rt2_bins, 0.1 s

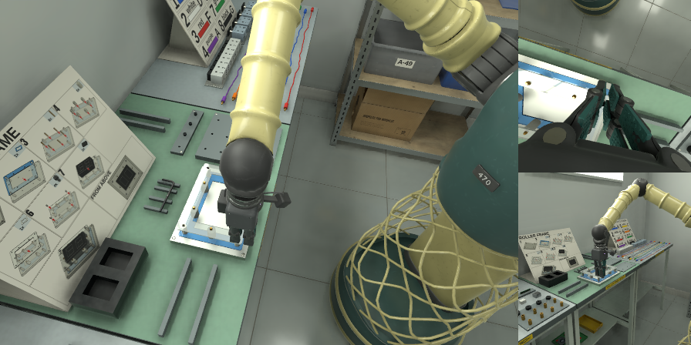R 717 -89 929, 0 0 -100, 51 86 0, 8. Base. Camera 843 234 1568, -26 -57 -77, -94 34 6

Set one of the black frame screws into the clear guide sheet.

0 129 130 128 128 128 86 255 128 128 128
